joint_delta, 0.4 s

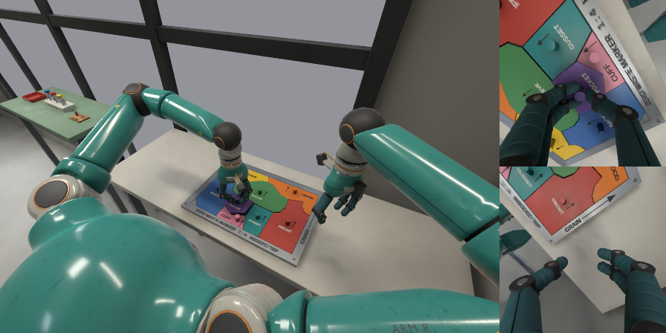R joints 150 95 -100 121 118 -94 86, 396 -279 154, 1 0 -100, 86 -52 1, 44, tips 0 -31 146, 12 30 147, -12 30 146. L joints 130 47 -84 115 -74 79 -127, 394 1 50, 1 -4 -100, -75 66 -3, 4, tips 0 10 145, 12 -12 147, -12 -9 146. Torso joints 389. Base. Camera 12 -283 597, 64 39 -66, 50 -86 -2

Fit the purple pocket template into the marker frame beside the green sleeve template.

R500500500500500500500501t500500500i500500500m500500500 L499499498497497500500496t500499499i500503499m500501500
